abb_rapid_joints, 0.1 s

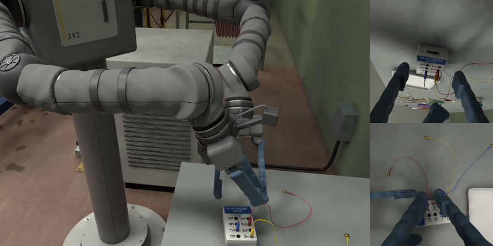R joints 78 6 -67 49 -130 81 -37, 758 25 115, 32 39 -87, 78 -63 0, 13. L joints 83 29 -96 85 -124 49 -167, 704 41 67, 50 -40 -77, 63 78 0, 76. Camera 1034 -351 553, -68 51 -53, 60 80 -1
T_ROB_R: MoveAbsJ [77.6,6.4,-66.7,48.7,-130.1,80.8,-37.1], vmax, fine, tool0;
T_ROB_R: g_MoveTo 12.5;
T_ROB_L: MoveAbsJ [83.0,29.4,-96.5,84.7,-124.4,49.3,-167.3], vmax, fine, tool0;
T_ROB_L: g_MoveTo 76.0;

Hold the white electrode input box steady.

T_ROB_R: MoveAbsJ [77.2,6.4,-66.7,48.5,-130.0,80.4,-37.2], vmax, fine, tool0;
T_ROB_L: MoveAbsJ [82.3,29.1,-96.5,84.1,-124.8,48.5,-167.0], vmax, fine, tool0;
